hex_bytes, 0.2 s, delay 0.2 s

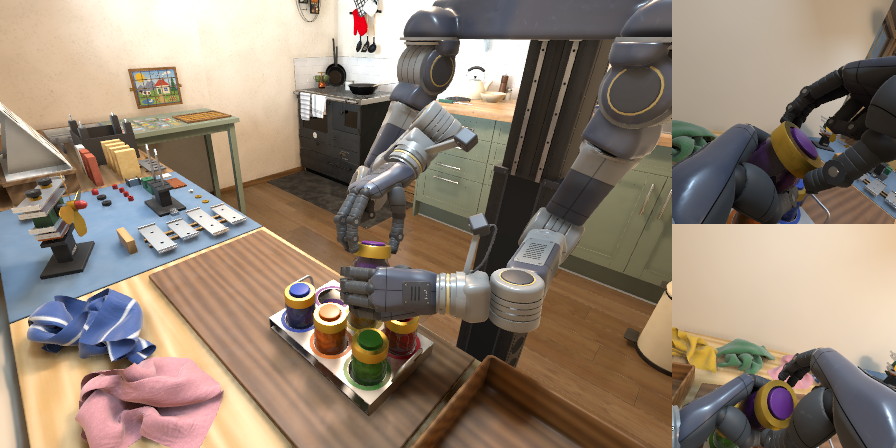R 56 286 471, -10 90 -43, -88 -28 -38, 61, tips 16 7 124, 23 83 125, 6 83 126, -10 43 56, -22 42 51. L 32 348 475, -59 38 72, 81 31 50, 17, tips 15 -30 122, 21 -65 124, 4 -58 122, -12 -62 120, -28 -62 108. Base. Camera 524, 0 47 88, 100 0 0

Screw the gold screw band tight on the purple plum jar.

8057FF7FE81A80D45150D8098128008008008008008008008017EA83580B7FF81F800800800800800800FBA800800800800800800800800800800800800800800800800800800
